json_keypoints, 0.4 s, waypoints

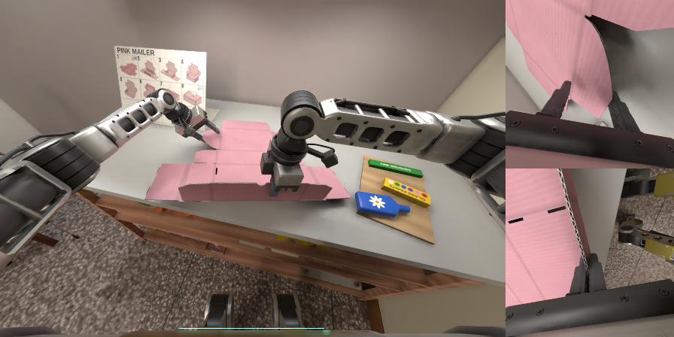R 357 -52 103, -2 12 -99, -100 -8 1, 3. L 656 166 45, 32 -48 -82, -14 83 -54, 58. Base. Head 0 49. Camera 118 0 457, 66 0 -75, 0 -100 0
{"right": {"points": [359.8, -66.6, 221.9, 368.3, -51.4, 102.6, 345.7, -53.3, 102.9]}, "left": {"points": [617.6, 223.3, 143.8, 650.5, 198.5, 24.6, 661.4, 133.9, 66.4]}, "base": [0.0, 0.0, 0.000], "head": [-0.001, 0.849]}

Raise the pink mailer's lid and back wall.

{"right": {"points": [353.8, -59.6, 209.9, 364.2, -47.9, 90.5, 344.3, -49.5, 90.3]}, "left": {"points": [613.9, 232.4, 137.5, 652.3, 194.1, 27.2, 658.8, 150.4, 57.7]}, "base": [0.2, 0.0, 0.000]}
